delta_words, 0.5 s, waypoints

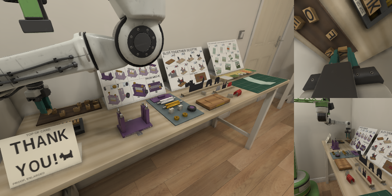R -543 348 583, 0 100 0, -1 0 -100, 29. Base. Camera 414, -2 46 89, 100 4 0

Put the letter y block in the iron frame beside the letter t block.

R right 168 up 9 near 86 ccw 25 close 8 B500500500
